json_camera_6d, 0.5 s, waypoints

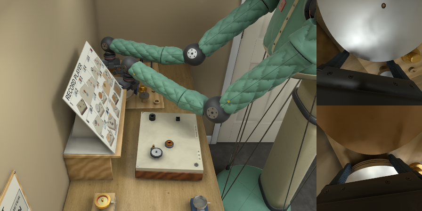R -278 -161 1677, 2 89 45, 97 -13 22, 110. L -164 -47 1536, -10 75 66, 64 -46 62, 110. Base. Camera 1790, 4 -78 -62
{"right": {"position": [-0.278, -0.161, 1.677], "rotation": [-0.249, -0.429, 0.868, 0.968, -0.127, 0.216], "gripper": 0.110}, "left": {"position": [-0.164, -0.047, 1.536], "rotation": [-0.764, -0.481, 0.430, 0.637, -0.459, 0.619], "gripper": 0.110}, "base": [0.000, 0.000, 0.000]}

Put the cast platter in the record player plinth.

{"right": {"position": [-0.274, -0.156, 1.671], "rotation": [-0.250, -0.429, 0.868, 0.968, -0.127, 0.215], "gripper": 0.110}, "left": {"position": [-0.168, -0.051, 1.541], "rotation": [-0.764, -0.485, 0.426, 0.637, -0.459, 0.620], "gripper": 0.110}, "base": [0.000, 0.000, -0.001]}
